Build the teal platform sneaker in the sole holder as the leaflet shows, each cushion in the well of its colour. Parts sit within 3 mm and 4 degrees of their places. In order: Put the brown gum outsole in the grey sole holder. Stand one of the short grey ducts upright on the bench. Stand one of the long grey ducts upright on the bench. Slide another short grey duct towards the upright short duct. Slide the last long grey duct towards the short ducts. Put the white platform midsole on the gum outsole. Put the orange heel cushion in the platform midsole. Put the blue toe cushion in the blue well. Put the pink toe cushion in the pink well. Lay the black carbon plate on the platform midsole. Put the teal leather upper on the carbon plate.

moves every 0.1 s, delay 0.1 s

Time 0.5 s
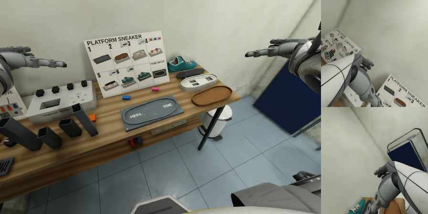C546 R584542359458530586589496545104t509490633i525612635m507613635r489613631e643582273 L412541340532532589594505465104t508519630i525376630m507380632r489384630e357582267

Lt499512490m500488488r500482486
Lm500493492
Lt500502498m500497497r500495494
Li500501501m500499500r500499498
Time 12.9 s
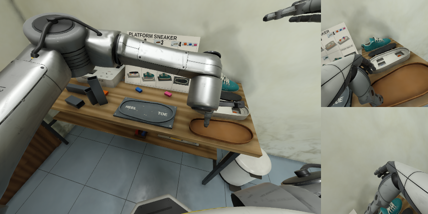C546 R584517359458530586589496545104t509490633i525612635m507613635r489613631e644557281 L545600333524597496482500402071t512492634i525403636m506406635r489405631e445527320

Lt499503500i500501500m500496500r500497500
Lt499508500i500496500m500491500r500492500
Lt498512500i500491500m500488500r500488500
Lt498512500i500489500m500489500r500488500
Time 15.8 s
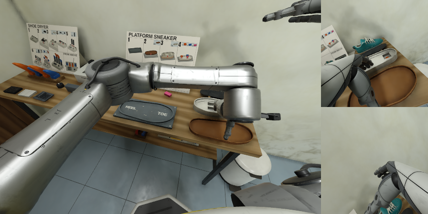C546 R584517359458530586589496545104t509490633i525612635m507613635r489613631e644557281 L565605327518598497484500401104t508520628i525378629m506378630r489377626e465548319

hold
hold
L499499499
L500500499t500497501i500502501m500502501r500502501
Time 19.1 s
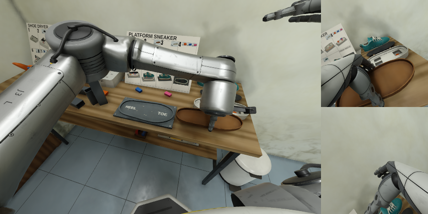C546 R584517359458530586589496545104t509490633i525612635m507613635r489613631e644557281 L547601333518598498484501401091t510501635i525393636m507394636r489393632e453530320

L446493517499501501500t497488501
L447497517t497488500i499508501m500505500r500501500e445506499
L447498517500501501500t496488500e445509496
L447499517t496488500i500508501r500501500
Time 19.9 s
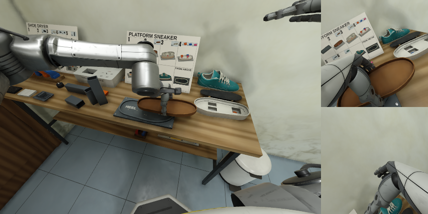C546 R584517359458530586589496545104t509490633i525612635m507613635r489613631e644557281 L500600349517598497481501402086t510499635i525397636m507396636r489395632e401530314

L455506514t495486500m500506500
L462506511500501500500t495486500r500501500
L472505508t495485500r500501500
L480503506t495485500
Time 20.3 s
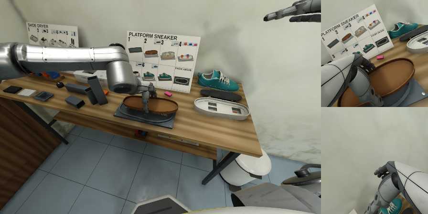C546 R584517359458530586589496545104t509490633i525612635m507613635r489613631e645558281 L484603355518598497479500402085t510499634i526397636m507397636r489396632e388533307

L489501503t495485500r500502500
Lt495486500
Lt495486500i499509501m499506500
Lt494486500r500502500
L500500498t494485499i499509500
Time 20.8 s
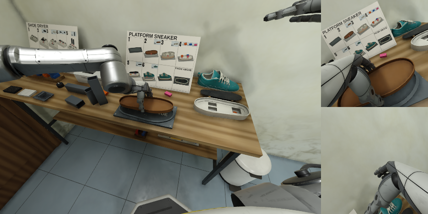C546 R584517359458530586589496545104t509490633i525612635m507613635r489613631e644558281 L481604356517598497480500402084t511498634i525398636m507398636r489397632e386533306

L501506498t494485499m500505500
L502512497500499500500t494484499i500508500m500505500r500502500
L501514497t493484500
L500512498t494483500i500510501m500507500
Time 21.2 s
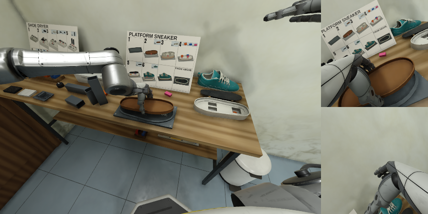C546 R584517359458530586589496545104t509490633i525612635m507613635r489613631e645558281 L481607355517598497480500402083t511498634i525399636m507398636r489398631e387535307

L497508499t493483500r500502500
L495504500t493483499
L495502500t493483499
L497501500500500501500t493482499r500502500
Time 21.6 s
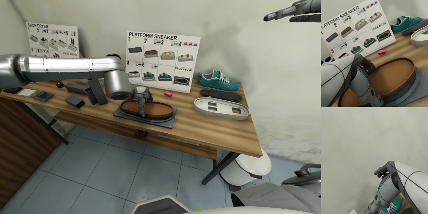C546 R584517359458530586589496545104t509490633i525612635m507613635r489613631e644557281 L481611355517598497481500402082t511498634i526400636m507399636r489399631e386538307

L499501499501500503500t492483499
L500501499501500504500t492483499i499509500
L501502498501500503500t492483499r501503500
L501502498501500502500t492483499
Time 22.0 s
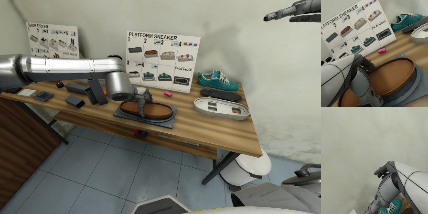C546 R584517359458530586589496545104t509490633i525612635m507613635r489613631e644558281 L480612355514599497481500402081t511497634i526400636m507399636r489399631e387538308

L501501498t491483499
Lt491483499
Lt491483499
Lt491483499
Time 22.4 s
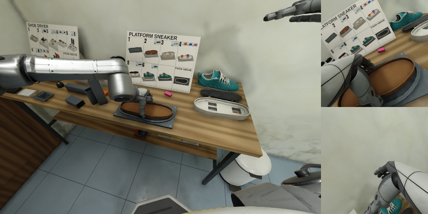C546 R584517359458530586589496545104t509490633i525612635m507613635r489613631e644557281 L481613355512599498480500402081t511497634i525400635m507400636r490400631e389538308

Lt493488500i500506501m500504500
Lt498496500i500502500m500501500r500501500
Lt500501500i500499500m500499500r500499500
hold
Lt500501500r500499500
L499499498t500502500i499500500m499500500
Lt499504500i500498500m500498500r500498500
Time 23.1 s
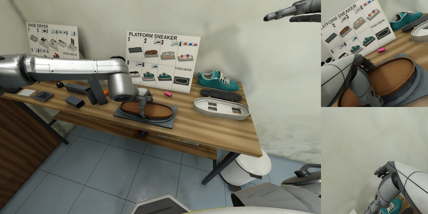C546 R584517359458530586589496545104t509490633i525612635m507613635r489613631e644557281 L481613355512599498481501402086t511498634i525396635m507397636r489396631e389538308

Lt499509500i500495500m500494500r500495500
Lt498512499i499495501m499489500r500494500
Lt497519496i499490498m499485497r499486499
Lt496526492i500490496m499481495r499487497
Lt496531489i500489495m499477493r499490496
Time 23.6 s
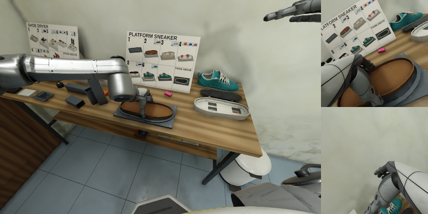C546 R584517359458530586589496545104t509490633i525612635m507613635r489613631e644557281 L481613355512599499481501402090t511497635i525388635m507394636r489388631e389538308

Lt496532488i500491496m499476493r500497497
L499501496t496532487i500493496m500492496
Lt496532486m500505501
Lt496534484m500509503
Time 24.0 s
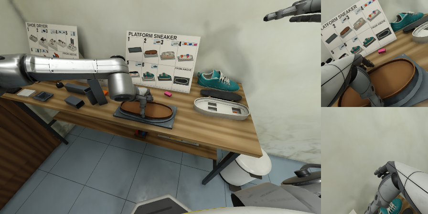C546 R584517359458530586589496545104t509490633i525612635m507613635r489613631e644557280 L481613356513599499481501402104t510503634i524383633m506371628r489380627e389538308

R499498497 L498499494t496536484m500507503
L498493493t495539482
L498486495t498515492
L499477499t501488506
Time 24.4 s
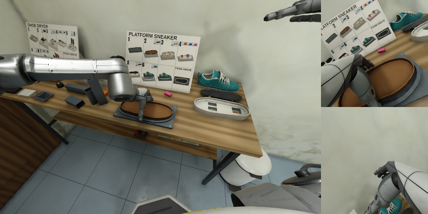C546 R584517358458530586589496545104t509490633i525612635m507613635r489613631e644557281 L481612355512599498481501402104t506534621i524383633m506380631r489380627e388537308

L500474500t502484508
L500475500
L499480499t501493502
L499488499t500497501
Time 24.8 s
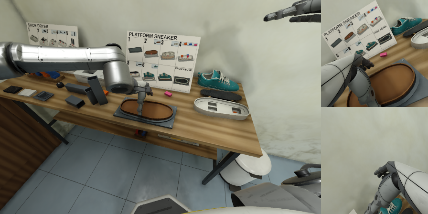C546 R584517359458530586589496545104t509490633i525612635m507613635r489613631e644558281 L481602355512599498481501402104t508520628i524383633m506380631r489380627e388531307

hold
hold
hold
hold
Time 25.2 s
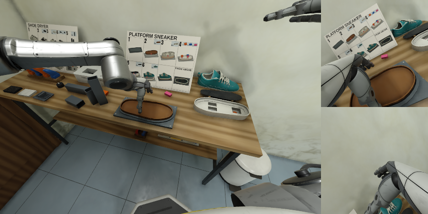C546 R584517359458530586589496545104t509490633i525612635m507613635r489613631e644558281 L481600355512599498480501402104t508517629i524383633m506380631r489380627e388529306

hold
L500489499
L500477499
L499468498
L499466498
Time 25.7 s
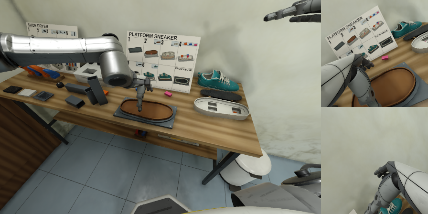C546 R584517359458530586589496545104t509490633i525612635m507613635r489613631e645558281 L481595355512599498481501402104t508517629i524383633m506380631r489380627e388527306

L499470499
L499478499
L500488499
L500495499
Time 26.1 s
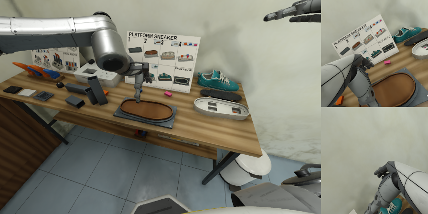C546 R584517359458530586589496545104t509490633i525612635m507613635r489613631e644558281 L481583355512599498481501402104t508517629i524383633m506380631r489380627e387521304

hold
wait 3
L499500499
hold
hold
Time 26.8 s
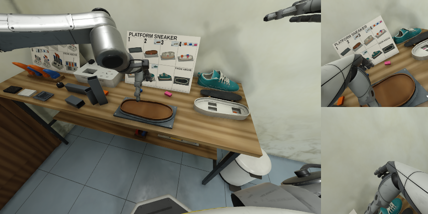C546 R584517359458530586589496545104t509490633i525612635m507613635r489613631e644558281 L481582355512599498480500402104t508517629i524383633m506380631r489380627e387520303

hold
R499497498 L499498499
R499493498e500494500 L499493499e501492500
R499486499e500488500 L499486499e502485501
R499480498e500481500 L499480498e501480501
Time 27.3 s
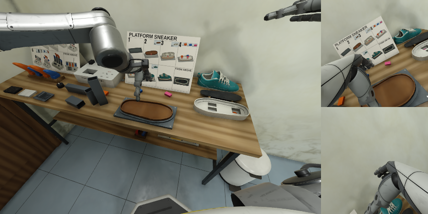C546 R584517359458530586589496545104t509490633i525612635m507613635r489613631e644557281 L481582355512599498481501402104t508517629i524383633m506380631r489380627e387520303

R499475498e500477500 L499476498e501478501
R499471498e500472501 L499471499e501476500
R499472499e500473501 L499472499e501477500
R499477499e500478500 L499477498e501480501
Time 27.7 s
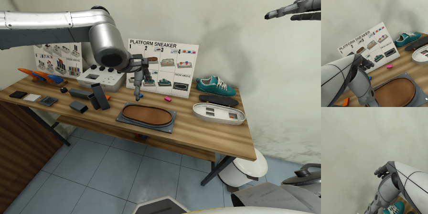C546 R584515359458530586589496545104t509490633i525612635m507613635r489613631e644556281 L481581355512599498480501402104t508517629i524383633m506380631r489380627e387519303

R499478498e500479500 L500478499e501480501
R499479498e500481500 L500480499e502481501
R499481498e500483500 L499482499e501483501
R499479499e500481500 L499479499e501482501
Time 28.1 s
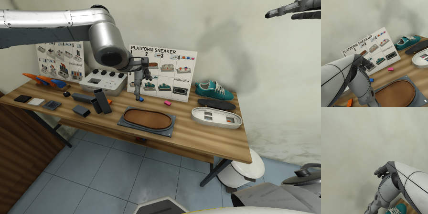C546 R584515359458530586589496545104t509490633i525612635m507613635r489613631e644557281 L481581355512599498480500402104t508517629i524383633m506380631r489380627e387519303

R499479499e500480500 L499478499e501481501
R499479498e500480500 L499479498e501481501
R499479498e500481500 L499480498e501482501
R499480498e500481500 L499481499e501482502
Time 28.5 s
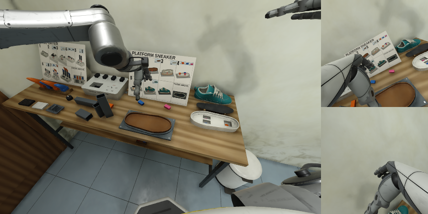C546 R584515359458530586589496545104t509490633i525612635m507613635r489613631e644557281 L481580355512599498481500402104t508517629i524383633m506380631r489380627e387520303

R499482498e500483500 L499482499e501482502
R499486498e500487500 L499486498e501485502
R499492498 L500493498
hold
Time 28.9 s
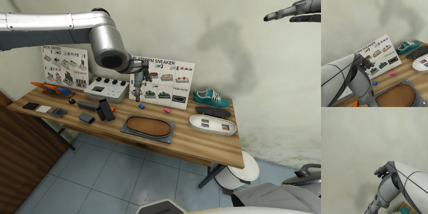C546 R584517359458530586589496545104t509490633i525612635m507613635r489613631e644558281 L481582355512599498481501402104t508517629i524383633m506380631r489380627e387520303

L499499499
hold
hold
hold
L500499498
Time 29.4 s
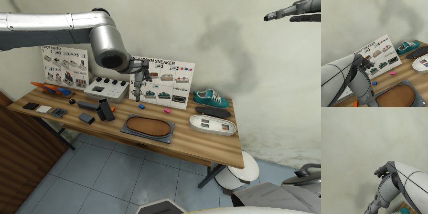C546 R584517359458530586589496545104t509490633i525612635m507613635r489613631e644557281 L481582355512599498480501402104t508517629i524383633m506380631r489380627e387519303

L503500496498498497500
L508501492494496493500e500504502
R499499499 L513502487490494488500e500507503
L517503483487492484500e499510503
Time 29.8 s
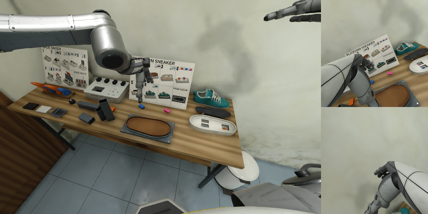C546 R584517359458530586589496545104t509490633i525612635m507613635r489613631e644557281 L484583353519598493484496401104t508517629i524383633m506380631r489380627e387520303

L522501480483489480500e499513503
L526498478478485477500e499516504
L530493477473482473500e498519504
L532487479468479471500e498521504
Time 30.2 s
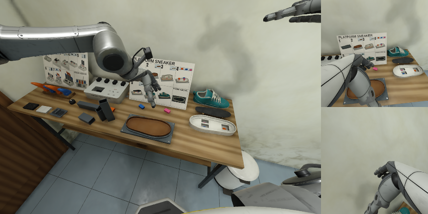C546 R584517359458530586589496545104t509490633i525612635m507613635r489613631e644558281 L495583344551582474498471404104t508517629i524383633m506380631r489380627e387525305

L531482482463475469500e496525503
L530476488458472468500e496527503
L526471496452469467500e498529503
L521469506446467467500e497532502
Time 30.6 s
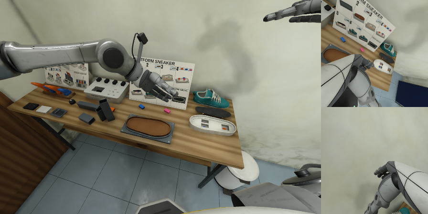C546 R584517359458530586589496545104t509490633i525612635m507613635r489613631e644558281 L511572337590531469506422438104t508517629i524383633m506380631r489380627e386534306

L514470517441465467500e495534500
L506472529436464467500e496536500
L498477538432465467500e496538498
L492483544429466466500e498537498
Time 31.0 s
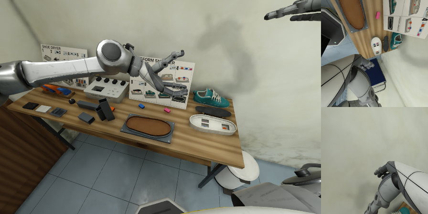C546 R584517359458530586589496545104t509490633i525612635m507613635r489613631e644558281 L516557349595477520473406519104t508517629i524383633m506380631r489379627e384545306

L489490546428466464500e502538499
L488493544430466464500
L488495534437468467500
L491497520448472472500e508523502
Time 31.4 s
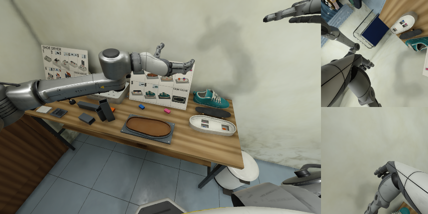C546 R584518359458530586589496545104t509490633i525612635m507613635r489613631e645558281 L511554371558494581419483557104t508517629i524383633m506380631r489379627e385558306

L492499509457474477500e510521503
L491504501462476483500e511515504
L488509496463476487500e510510504
L486515491464476489500
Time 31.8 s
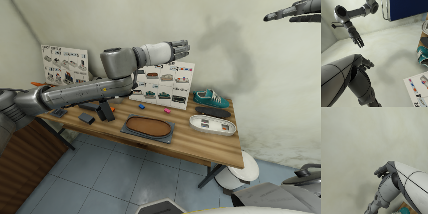C546 R584517359458530586589496545104t509490633i525612635m507613635r489613631e644558281 L506557376530537588408536516104t508517629i524383633m506380631r489379627e388565307

L483520487465476491500
L480523484466476492500
L478523482468476494500
L477523480470475496500e507499504
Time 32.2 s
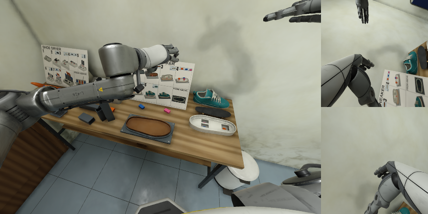C546 R584517359458530586589496545104t509490633i525612635m507613635r489613631e644558281 L498568370510576565417543463104t508517629i524383633m506380631r489379627e390566308

L476521478473476498500e505500503
L477519476476477499500e505499503
L477516477480478501500e504497503
L478513478483481502500e505496503
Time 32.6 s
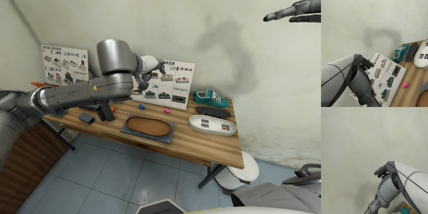C546 R584517359458530586589496545104t509490633i525612635m507613635r489613631e644558281 L488578360497595533439524425104t508517629i524383633m506380631r489379627e391567309

L480509479486483503500e505497503
L482507482489485503500
L486505485491488503500
L488503488493491503500
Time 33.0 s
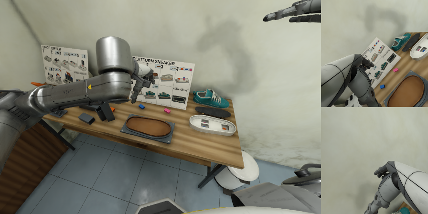C546 R584517359458530586589496545104t509490633i525612635m507613635r489613631e644558281 L480583351489599512459507409104t508517629i524383633m506380631r489379627e392567309

L491501491496493503500
L494500494498496502500
hold
L499499498
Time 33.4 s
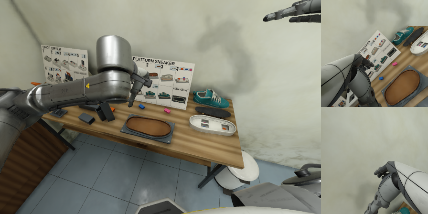C546 R584517359458530586589496545104t509490633i525612635m507613635r489613631e644558281 L476584348486599506466500406104t508517629i524383633m506380631r489379627e392566309

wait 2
B500501500
B502507499
B506516497
B509526495
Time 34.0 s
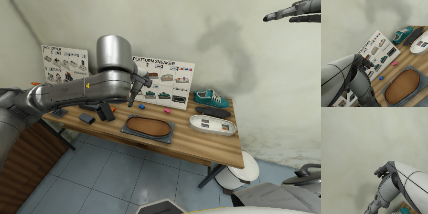C546 R584517359458530586589496545104t509490633i525612635m507613635r489613631e643558281 L476584348485599506466500406104t508517629i524383633m506380631r489379627e391565310

B512535495
B515543494
R498498498 L498499498 B518550492
B519556490
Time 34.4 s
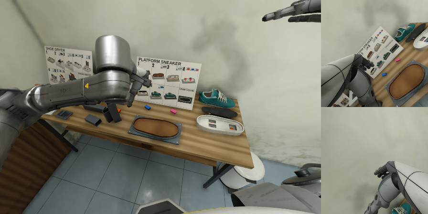C546 R583517359458530586589496545104t509490633i525612635m507613635r489613631e644557281 L476584348485599506466500406104t508517629i524383633m506380631r489379627e391566309

B521560490
B522563490
B523565490
B523566490
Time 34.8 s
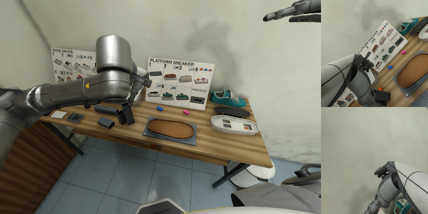C546 R584517359458530586589496545104t509490633i525612635m507613635r489613631e644557281 L476584348485599506466500406104t508517629i524383633m506380631r489379627e392565310

B522564490
B521561490
B520556491
B518551492
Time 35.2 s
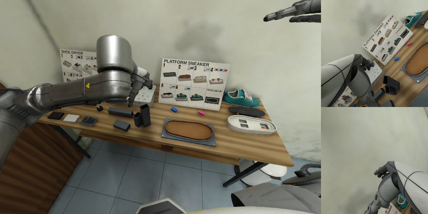C546 R584517359458530586589496545104t509490633i525612635m507613635r489613631e645558281 L477584348486599505466500406104t508517629i524383633m506380631r489379627e393565310

B515544493
B512536494
B509527495
B506518497
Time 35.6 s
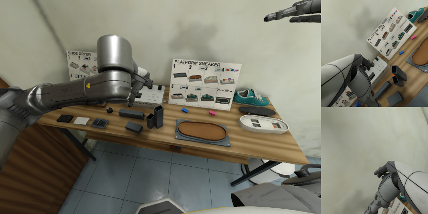C546 R585517359458530586589496545104t509490633i525612635m507613635r489613631e644558280 L477584348486599505466500406104t508517629i524383633m506380631r489379627e393565310

B503509499
hold
hold
hold
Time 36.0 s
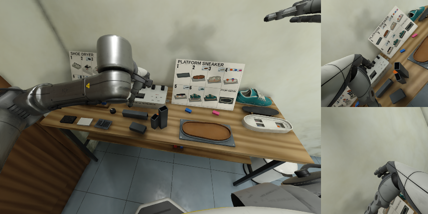C546 R584517359458530586589496545104t509490633i525612635m507613635r489613631e645558281 L477584348486599506466500406104t508517629i524383633m506380631r489379627e393565310

hold
hold
hold
Lt500499501i501497498m500501500r500506502
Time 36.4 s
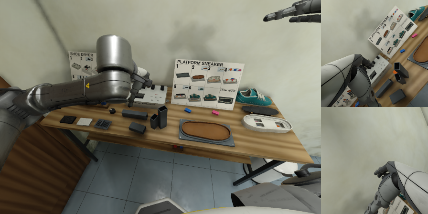C546 R584517359458530586589496545104t509490633i525612635m507613635r489613631e644558281 L476584348485599505466500406104t508517629i524383633m506380631r489379627e392565310

Lt500496502i501501500m500503501r499536501
Lt501493504i501504502m501505503r499564481
Lt501493503i501503501m501506503r500565453
Lr501538448
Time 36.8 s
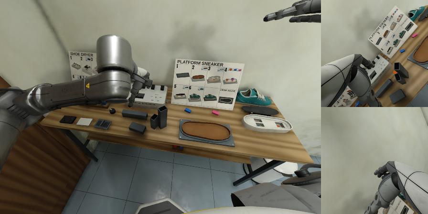C546 R584517359458530586589496545104t509490633i525612635m507613635r489613631e644558281 L476584348485599505466500406104t508513632i525387635m507384633r488432619e392565310

Lt500499500m500502501r502513468
hold
Lt500501500r500501494
Lr500500495
